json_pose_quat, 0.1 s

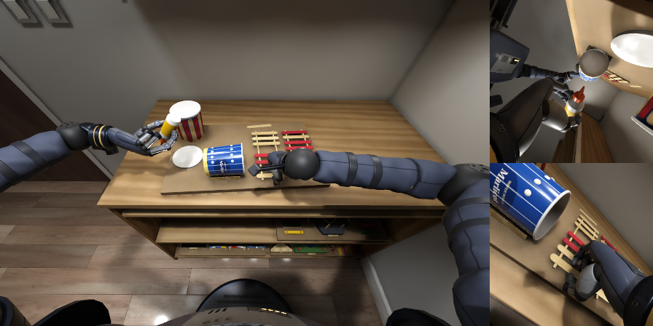R 490 -86 22, 3 0 -100, 99 17 3, 8, tips 17 30 107, 18 63 108, 6 44 74, -10 40 66, -22 39 59. L 522 226 192, 64 -75 15, 67 64 38, 29, tips 16 -23 125, 24 -67 125, 6 -69 126, -10 -43 55, -22 -42 50. Base. Head 1 50. Camera 127 2 521, 64 1 -77, 2 -100 0
{"right": {"position": [0.490, -0.086, 0.022], "rotation": [0.010, 0.645, 0.764, 0.009], "gripper": 0.008, "thumb": [0.017, 0.030, 0.107], "index": [0.018, 0.063, 0.108], "middle": [0.006, 0.044, 0.074], "ring": [-0.010, 0.040, 0.066], "little": [-0.022, 0.039, 0.059]}, "left": {"position": [0.522, 0.226, 0.192], "rotation": [0.737, 0.383, 0.527, -0.179], "gripper": 0.029, "thumb": [0.016, -0.023, 0.125], "index": [0.024, -0.067, 0.125], "middle": [0.006, -0.069, 0.126], "ring": [-0.010, -0.043, 0.055], "little": [-0.022, -0.042, 0.050]}, "base": [0.000, 0.000, 0.000], "head": [0.022, 0.873]}

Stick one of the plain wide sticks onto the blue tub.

{"right": {"gripper": 0.003, "thumb": [0.017, 0.035, 0.107], "index": [0.018, 0.058, 0.108], "middle": [0.006, 0.044, 0.075], "ring": [-0.010, 0.040, 0.067], "little": [-0.021, 0.039, 0.059]}, "left": {"position": [0.522, 0.226, 0.193], "gripper": 0.014, "thumb": [0.016, -0.034, 0.123], "index": [0.023, -0.063, 0.125], "middle": [0.006, -0.064, 0.125]}, "head": [0.020, 0.872]}
